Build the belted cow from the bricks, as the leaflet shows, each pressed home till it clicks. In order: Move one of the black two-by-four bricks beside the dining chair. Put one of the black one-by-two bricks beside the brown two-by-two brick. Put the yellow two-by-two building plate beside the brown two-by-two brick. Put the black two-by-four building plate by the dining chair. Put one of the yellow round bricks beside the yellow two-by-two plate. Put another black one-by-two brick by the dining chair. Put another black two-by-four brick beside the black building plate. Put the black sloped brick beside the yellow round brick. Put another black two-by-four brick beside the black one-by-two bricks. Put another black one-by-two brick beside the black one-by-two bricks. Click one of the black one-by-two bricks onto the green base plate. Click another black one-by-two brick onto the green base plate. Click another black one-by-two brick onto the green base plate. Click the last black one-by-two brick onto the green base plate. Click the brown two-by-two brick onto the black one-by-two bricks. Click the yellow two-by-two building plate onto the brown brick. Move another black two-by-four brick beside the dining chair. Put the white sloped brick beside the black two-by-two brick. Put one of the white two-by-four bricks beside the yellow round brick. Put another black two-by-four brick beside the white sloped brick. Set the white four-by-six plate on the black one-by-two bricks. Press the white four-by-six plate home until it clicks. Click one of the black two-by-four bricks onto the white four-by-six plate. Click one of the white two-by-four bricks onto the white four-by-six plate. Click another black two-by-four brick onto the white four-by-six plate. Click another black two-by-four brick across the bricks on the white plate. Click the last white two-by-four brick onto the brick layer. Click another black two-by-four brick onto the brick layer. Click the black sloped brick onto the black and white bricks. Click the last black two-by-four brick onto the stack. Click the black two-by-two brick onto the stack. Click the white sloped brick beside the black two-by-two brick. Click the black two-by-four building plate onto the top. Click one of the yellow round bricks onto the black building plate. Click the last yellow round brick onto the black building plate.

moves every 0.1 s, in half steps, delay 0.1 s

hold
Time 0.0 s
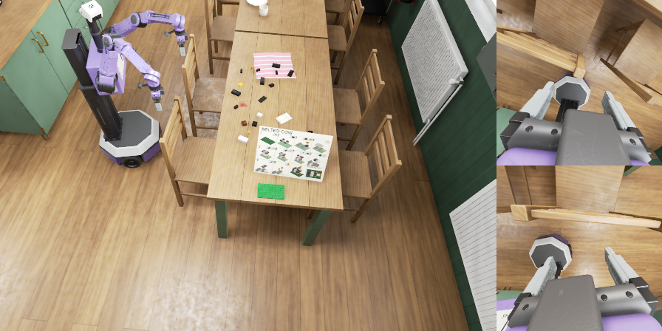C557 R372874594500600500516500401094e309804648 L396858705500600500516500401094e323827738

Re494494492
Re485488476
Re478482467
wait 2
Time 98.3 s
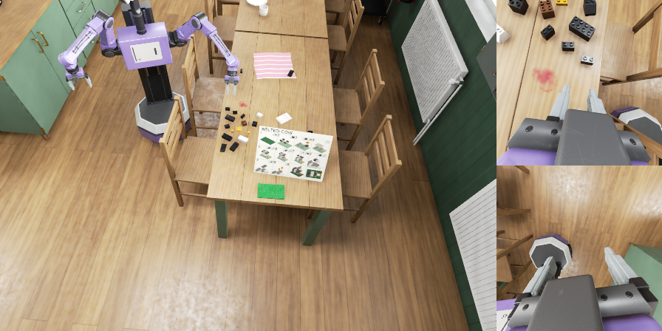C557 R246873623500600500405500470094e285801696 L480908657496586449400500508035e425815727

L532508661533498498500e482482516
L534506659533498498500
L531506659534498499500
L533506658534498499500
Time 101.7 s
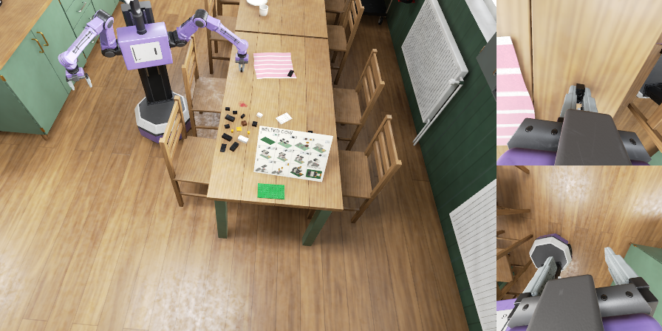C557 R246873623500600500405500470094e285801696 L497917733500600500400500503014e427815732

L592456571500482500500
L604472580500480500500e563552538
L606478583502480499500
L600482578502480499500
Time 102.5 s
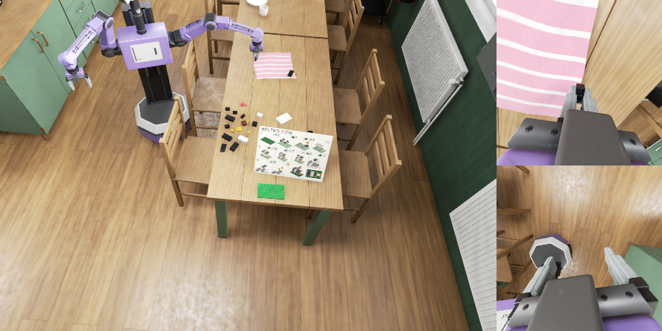C557 R246873623500600500405500470094e284801695 L523906753499600500401499485014e443829745

hold
hold
hold
hold
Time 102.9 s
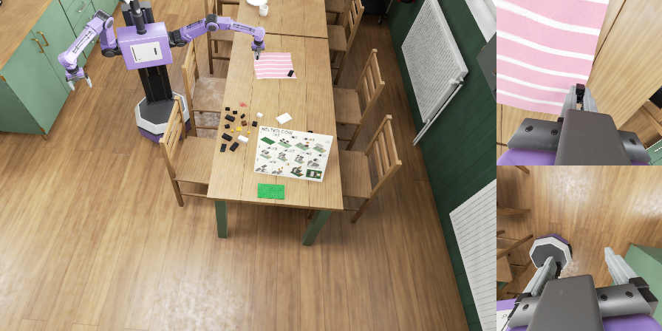C557 R246873623500600500405500470094e284801696 L525906755500600500401500484014e445831746

B497500496
B488500484
B475501465
R495498506 L498498501 B462502443
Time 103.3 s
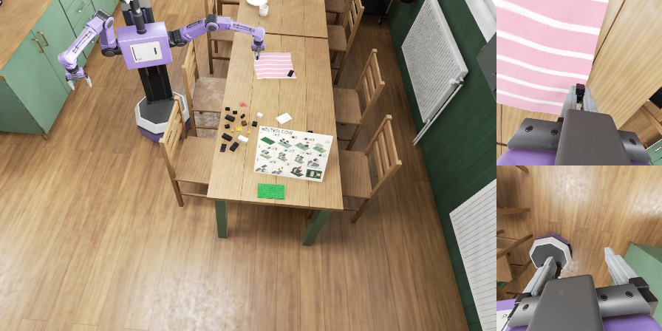C557 R242874628500600500404500472094e282801701 L525907754499600501401499486014e443831748

B452504426
R492500506 L498496497 B446505420
B445505419
B448505425
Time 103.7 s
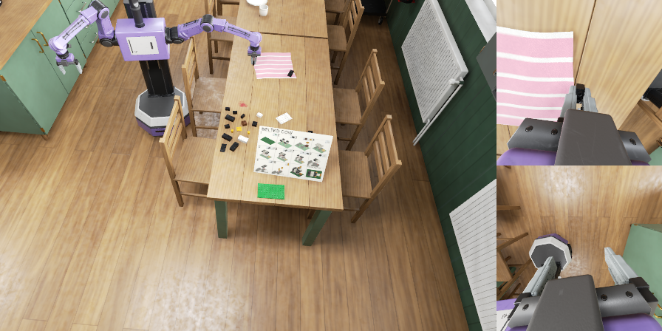C557 R214874667500600500400500492094e268801729 L516906733500600501400500506014e436831743

B455504435
B465504450
R501500494 L500500500 B478503469
R502500493 L502502499
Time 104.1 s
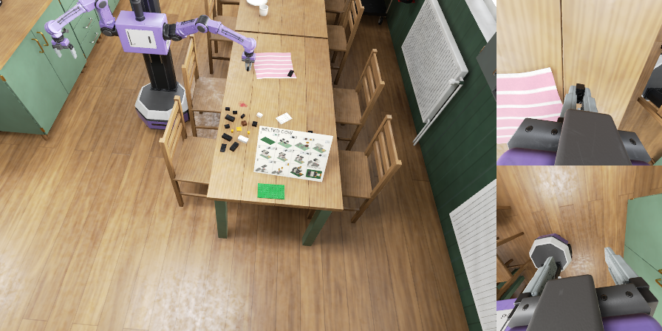C557 R199873697500600499400500506094e262801748 L508906720500600500402500520014e430831741

R506500491 L502502503500498500500 B502502500
R504502492 B509502502
B515502500
R499502498 B521502498
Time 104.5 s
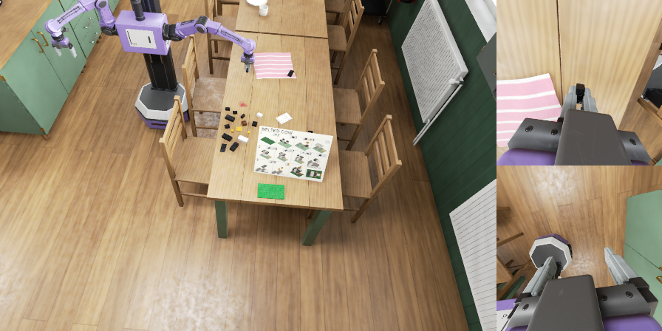C557 R199873696500600500400500507094e261801750 L508906718500600500402500520014e429831739

B527502496
B532502493
B537502491
B542501490
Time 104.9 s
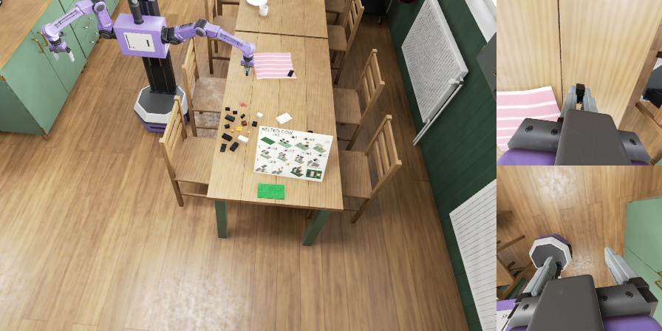C557 R199873684500600500400500506094e261801740 L507906707500600500402500519014e429831730

B547501488
B552501487
B557500488
B561500486
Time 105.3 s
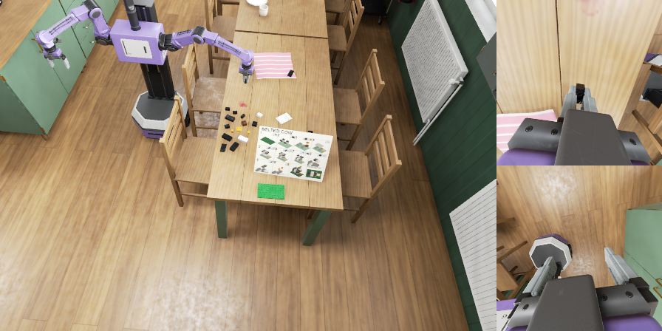C557 R196873666500600500400500507094e259801722 L505906685500600500402500520014e427831710

B564499486
B567499487
B570499487
B573499488
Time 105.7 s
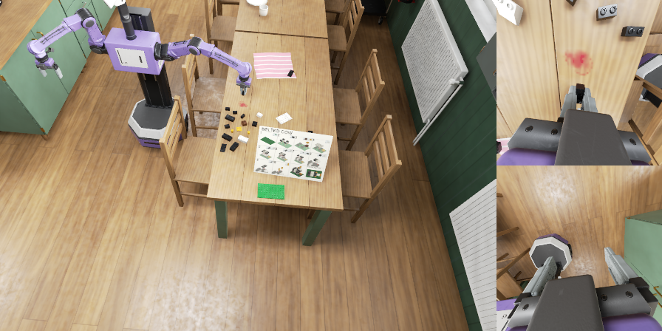C557 R192873642500600500400500510094e256801697 L501906654500600500403500523014e424831682

B575498488
B577498488
B578498490
B579498491
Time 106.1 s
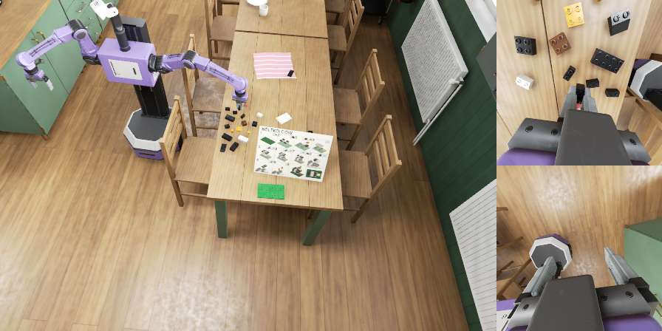C557 R186873614500600500401500512094e252801668 L496906619500600500403500525014e419831648

B579498492
B579498493
B579498494
B578498494
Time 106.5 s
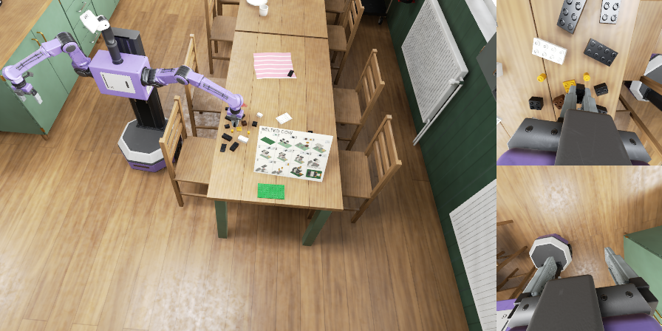C557 R180873585500600500401500515094e247801637 L489906581500600500404500528014e413831613

B577499495
L500500500 B574499496
B572499496
B570499494
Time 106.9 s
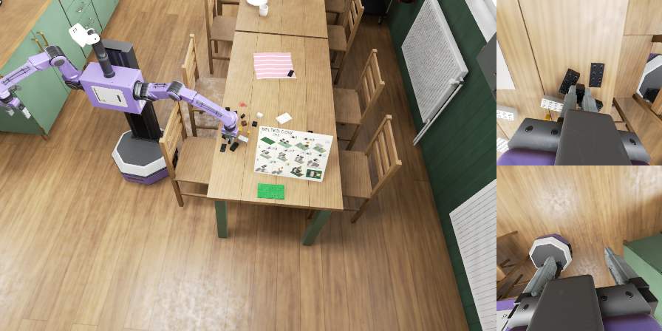C557 R173873557500600500401500517094e241801607 L482906547500600500404500530014e407831580

B567499495
B563499495
B560499496
B556499497
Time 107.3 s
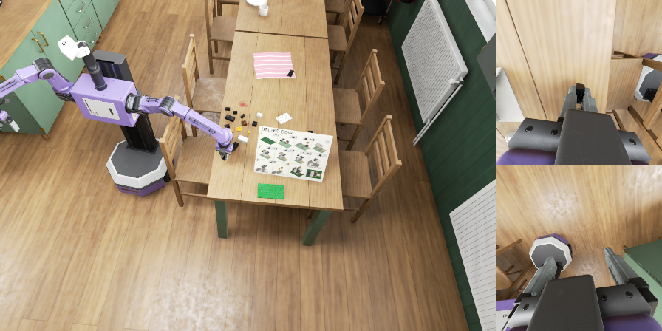C557 R167874533500600500402500519094e236801581 L476906517500600500405500531014e401831551

B551499497
B546500498
B542500498
B537500498
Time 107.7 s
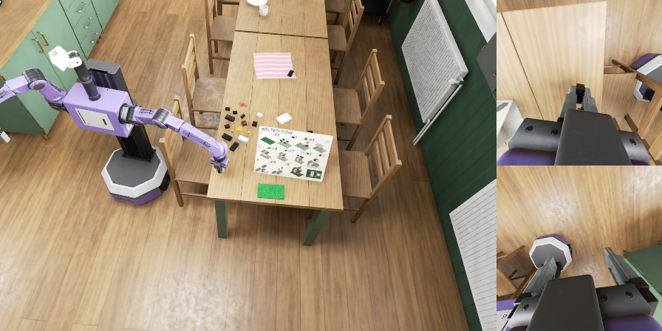C557 R162874512500600500402500519094e231801557 L471906493500600500405500532014e396831524

B531500496
B525500497
B520500498
B514500498
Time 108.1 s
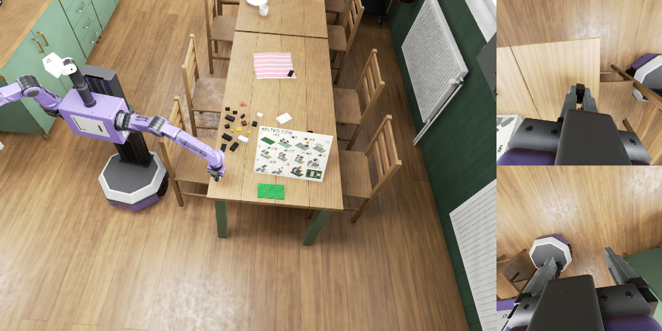C557 R159874502500600500402500520094e228801546 L468906481500600500406500533014e393831513

B508500499
B504500500
B506500506
B513500516
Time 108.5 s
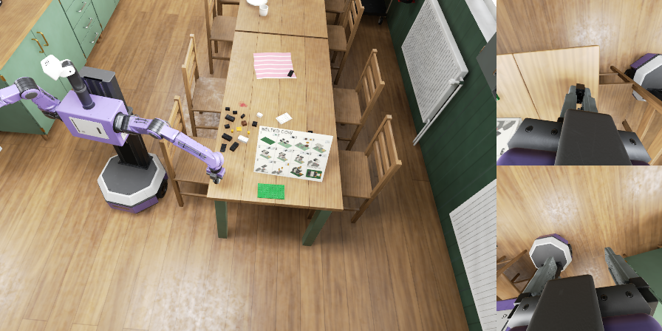C557 R159873499500600500402500520094e228801544 L467906479500600500406500533014e392831511

B521500530
L500502497 B529501542
R501500494 L503502500 B537501553
R503500498 B544502561
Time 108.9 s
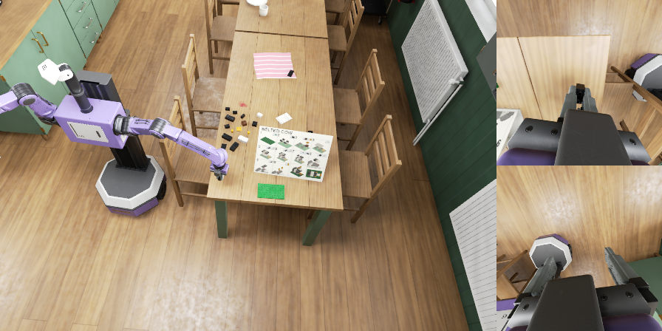C557 R166873475500600500400500510094e230801527 L475906488500600500403500523014e397831511

R502500496 B549503569
L501500502 B553504577
B557504581
B560505583
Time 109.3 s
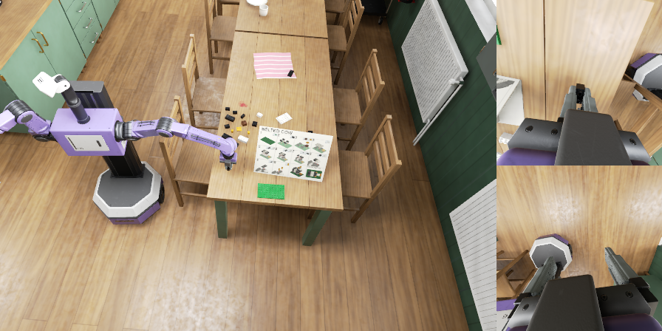C557 R183873438500600500400500492094e235801504 L485906505500600500400500505014e403831514

R502500499 B562505586
B562505587
B561505584
L501502502 B559505582
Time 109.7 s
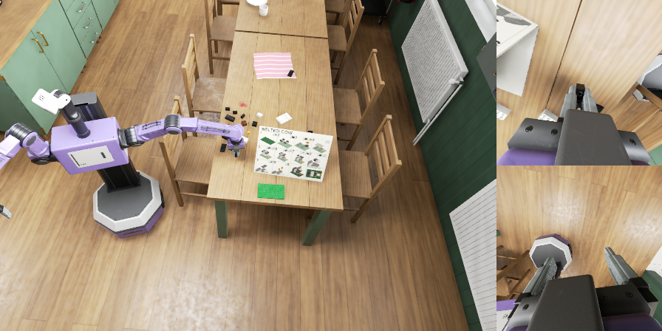C557 R217874392500600500405500468094e251801470 L494906530500600500402500481014e412831519

B556505577
B552504570
L500500500 B547504562
B541503554
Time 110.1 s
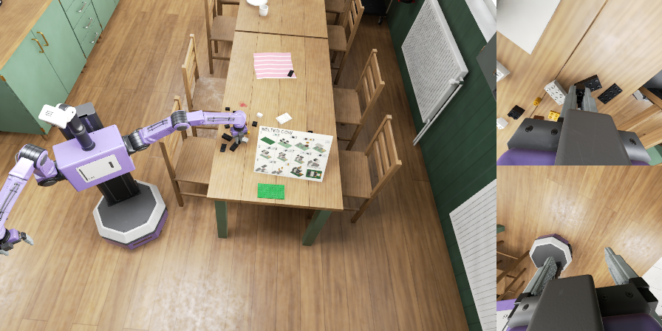C557 R256874360500600500414500449094e274801442 L497906554500600500408500460014e419831526

R497498502 B534502546
L500498500 B527502534
R495498504 L499498498 B519502525
B511501514
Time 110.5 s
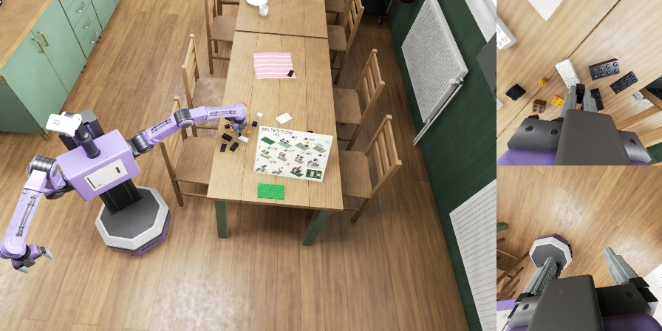C557 R282873345500600500421500438094e290801427 L496906568500600500414500449014e423831531

R494500502 L499498496
hold
L499498498
hold
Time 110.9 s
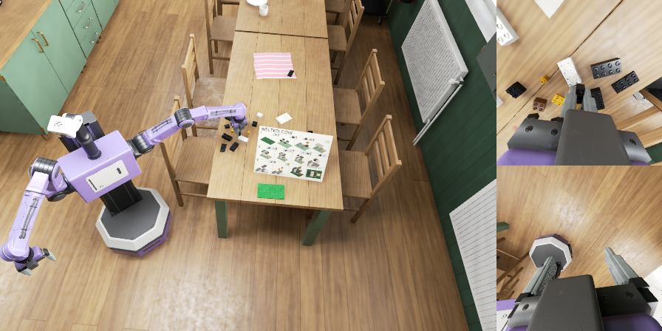C557 R284873343500600500422500437094e293801425 L496906568500600500415500448014e424831531

hold
hold
hold
hold
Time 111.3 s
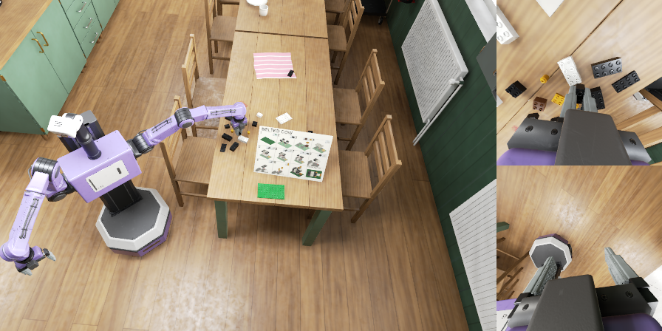C557 R284873343500600500422500437094e293801425 L496906569500600500415500448014e424831531

hold
hold
B502500503
B509500514
B519501531
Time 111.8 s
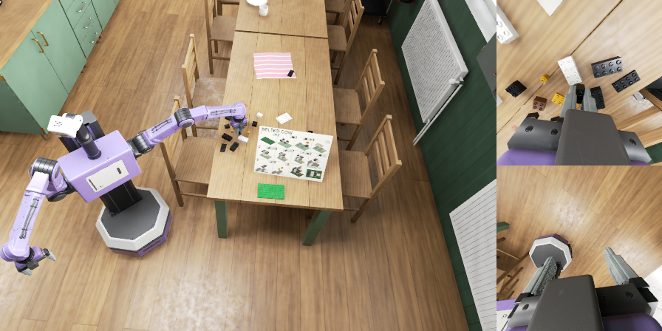C557 R285873343500600500423500437094e295801424 L496906570500600500415500447014e424831532

R506502498 L501502502 B530501547
B538502556
R506500498 L501502502 B542502562
B543502567
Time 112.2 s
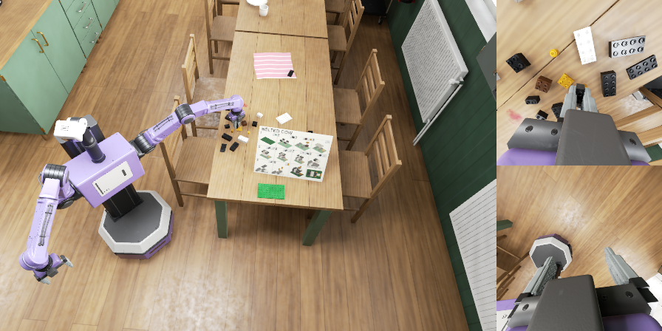C557 R311873334500600500431500427094e309801416 L491906585500600500422500437014e425831538

B540502563
B535501556
B526501543
B516500526
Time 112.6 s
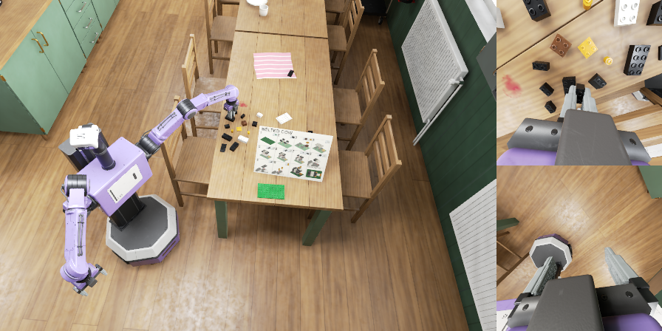C557 R351873325500600500446500416094e334801406 L482906606500600500435500424014e425831548

L499496498 B508500512
R492500499 L500496497 B511500507
R494500499 B523500511
L505502496 B539501516
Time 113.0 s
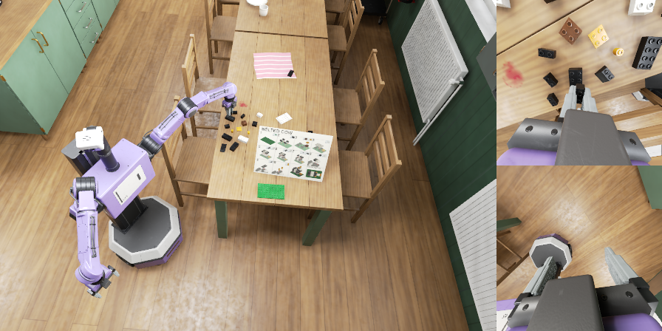C557 R362873324500600500450500414094e342801404 L480906610500600500439500421014e426831549

B552501517
B560501519
B563501519
R500500500 L497498502 B562501521
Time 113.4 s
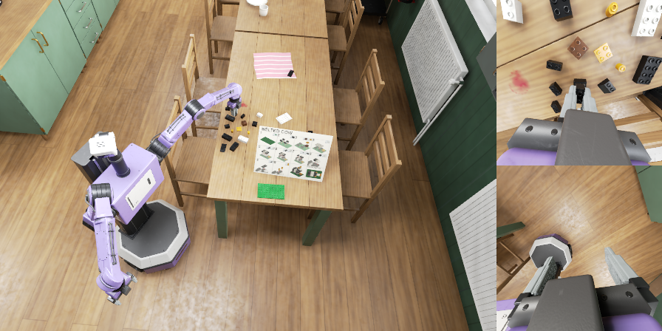C557 R391874315500600500455500411094e369801392 L491906608500600500444500417014e443831543

L497500502 B558501520
B549501518
L500500500 B537500513
R493498500 B522500507
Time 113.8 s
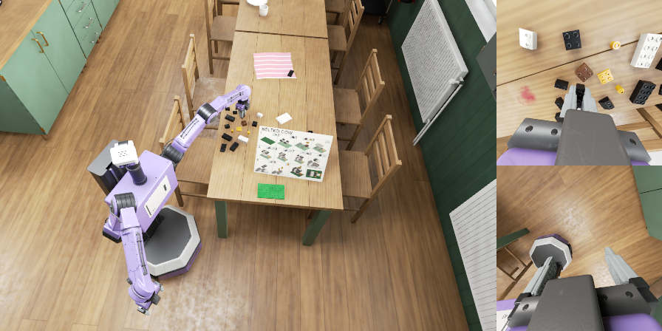C557 R417874309500600500460500409094e387801386 L502906606499600500448500415014e455831540

hold
hold
hold
hold
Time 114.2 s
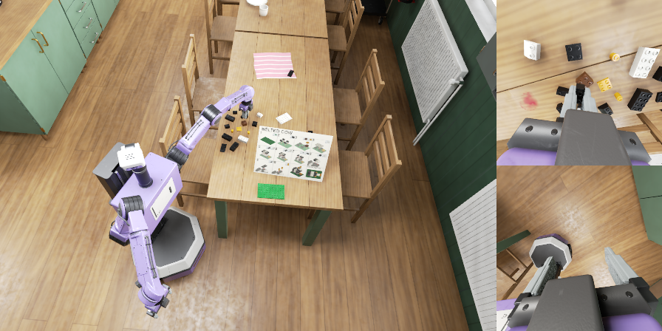C557 R422874307500600500460500408094e393801384 L506906605500600500449500414014e459831538

hold
hold
hold
hold
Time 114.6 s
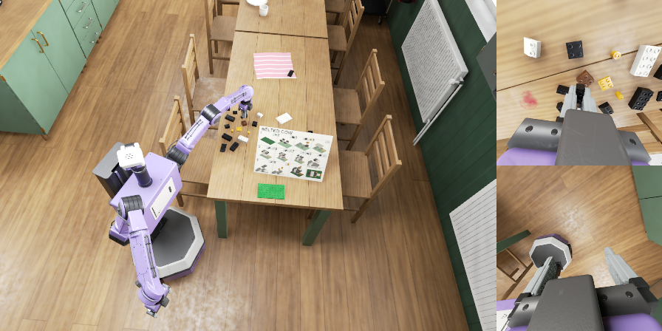C557 R423874307500600500461500408094e393801384 L505906606500600500449500414014e459831539

hold
hold
hold
L499500496
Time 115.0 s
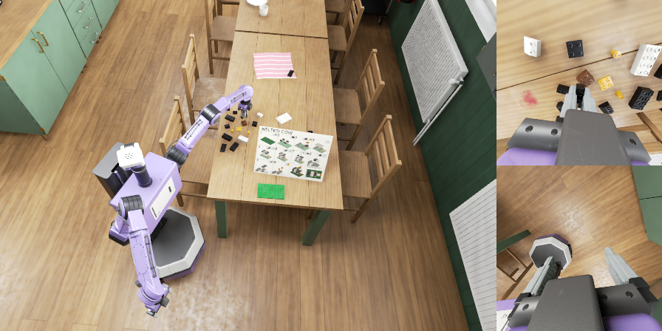C557 R423873307500600500461500408094e393801384 L505906606500600500449500414014e459831539

L497500472500498500500
L494500442500494500500
L490500406500490500500
L487500378500488500500
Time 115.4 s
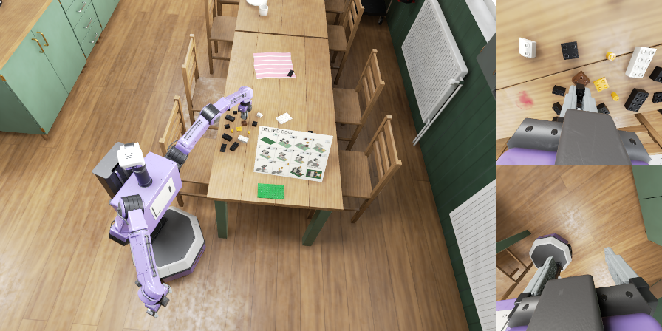C557 R423873308500600500461500408094e393801384 L505907601500600500450500413014e459828536

L482500362500488500500
L481502354498486501500e492432389
L482502352498486501500
L482502352498486501500
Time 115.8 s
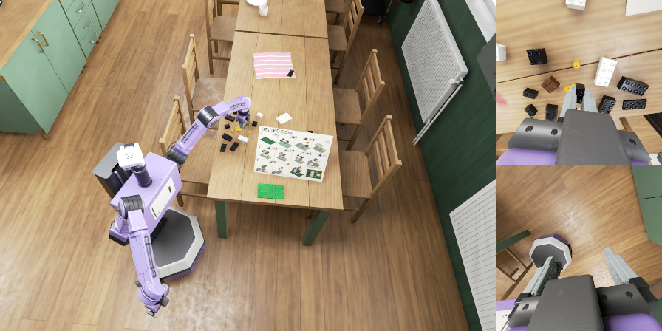C557 R423873307500600500461500408094e393801384 L502907581500600501457501410014e458816521

L483502350498486501500
L482502352498486501500
L483502350498486501500e472470391
L483502350498486501500e466476391
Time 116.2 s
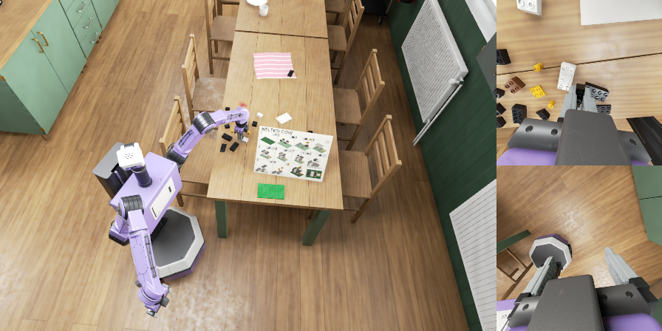C557 R423873307500600500461500408094e393801384 L499907558500600501463501407014e455809504

L483502350498486501500e462482391
L485502352498486501500e457486395
L492502352498486501500e458492399
L502502352497484500500e458500404
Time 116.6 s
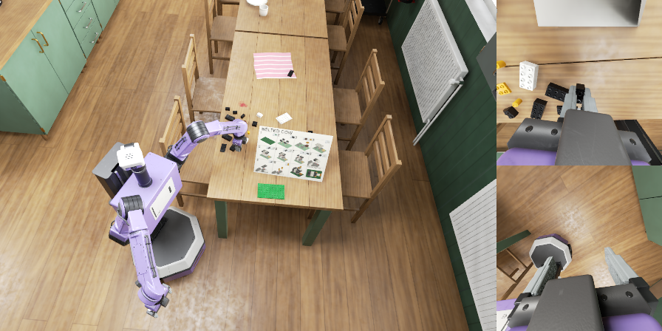C557 R423873307500600500461500408094e393801384 L497907532500600501472501404014e447805483

L517504352497484500500
L535504357497484500500
L557502365498484501500
L576502374498484501500
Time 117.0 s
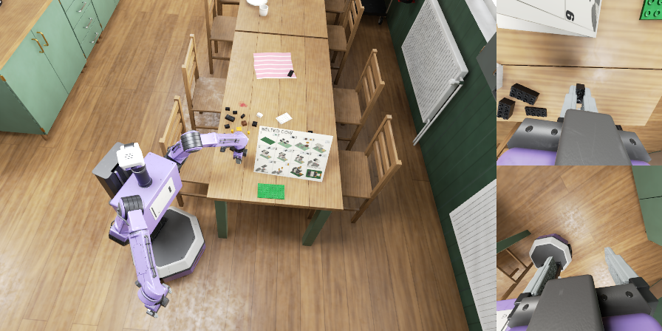C557 R423873307500600500461500408094e393801384 L500908510500600501480501402014e443807470

L596502384498484501500e529524479
L608504394497486500500e544524499
L618504405497486500500e558526514
L622502412498486497500
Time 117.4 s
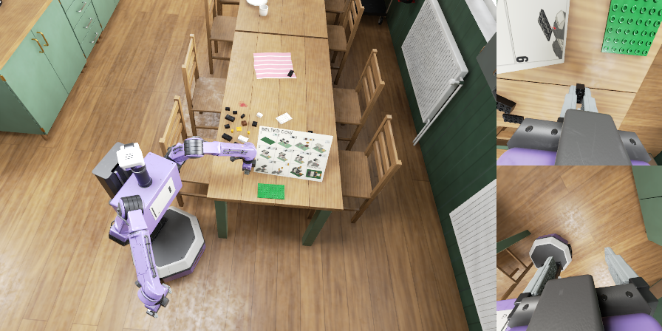C557 R423873307500600500461500408094e393801384 L513908495499600501487501401014e446810467

L618506420499486498500
L605514430499488498500
L578530447
L549542466
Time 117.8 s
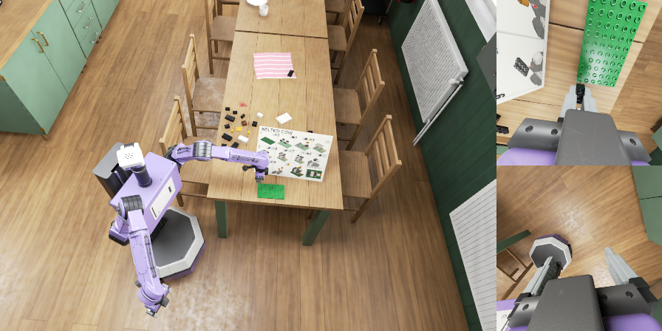C557 R423874307500600500461500408094e393801384 L530909483499600501494501400014e456816467

L527538483
L512524493499498498500
hold
L502502499
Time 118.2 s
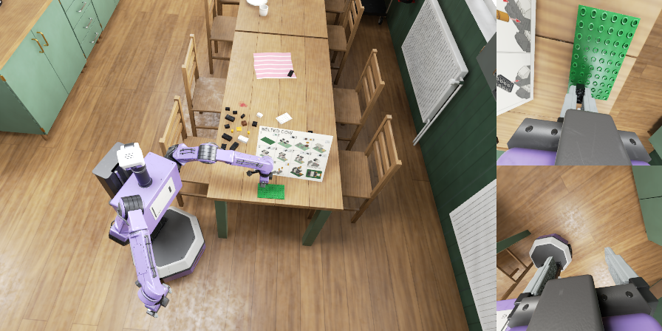C557 R423873307500600500461500408094e393801384 L535915480500600500496500400014e462821467

hold
hold
R502490499498486494500
R504478499495474486500
R504468499493462480500
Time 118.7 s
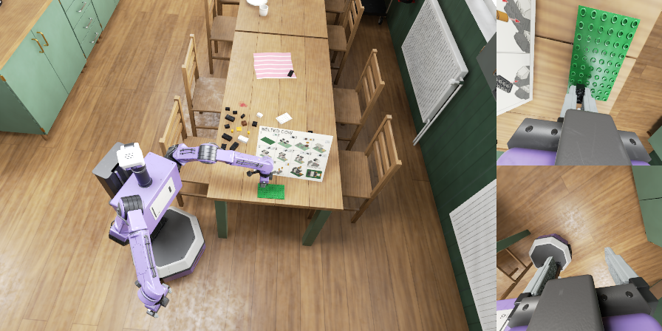C557 R423872307502600499465500406094e391800384 L535915480500600500496500400014e462821467

R504464499493458478500e463488510
R506464501495456476500e480494513
R506464501498456477500e492500513
R507464502498456477500e497500510
